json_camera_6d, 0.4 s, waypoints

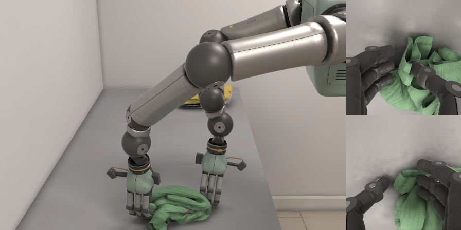R 113 250 1503, -12 96 27, -12 25 -96, 38, tips 0 -29 145, 23 27 147, 0 27 147, -23 29 147. L -80 263 1394, 7 82 57, 29 -56 78, 21, tips 0 18 142, 23 -20 145, 0 -21 145, -23 -21 146. Base. Camera 763, -3 -94 -33
{"right": {"position": [0.113, 0.250, 1.503], "rotation": [0.986, 0.147, -0.084, -0.119, 0.254, -0.960], "gripper": 0.038, "thumb": [0.000, -0.029, 0.145], "index": [0.023, 0.027, 0.147], "middle": [0.000, 0.027, 0.147], "ring": [-0.023, 0.029, 0.147]}, "left": {"position": [-0.080, 0.263, 1.394], "rotation": [-0.954, -0.113, 0.277, 0.291, -0.559, 0.776], "gripper": 0.021, "thumb": [0.000, 0.018, 0.142], "index": [0.023, -0.020, 0.145], "middle": [0.000, -0.021, 0.145], "ring": [-0.023, -0.021, 0.146]}, "base": [0.000, 0.000, 0.000]}

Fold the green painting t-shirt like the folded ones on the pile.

{"right": {"position": [0.113, 0.252, 1.504], "rotation": [0.978, 0.200, -0.061, -0.110, 0.241, -0.964], "gripper": 0.037, "thumb": [0.000, -0.029, 0.144], "index": [0.023, 0.027, 0.147], "middle": [0.000, 0.027, 0.147], "ring": [-0.023, 0.029, 0.148]}, "left": {"position": [-0.079, 0.261, 1.397], "rotation": [-0.954, -0.113, 0.277, 0.291, -0.559, 0.776], "gripper": 0.001, "thumb": [0.000, 0.006, 0.139], "index": [0.023, -0.011, 0.144], "middle": [0.000, -0.012, 0.144], "ring": [-0.023, -0.012, 0.144]}, "base": [0.000, 0.000, 0.000]}
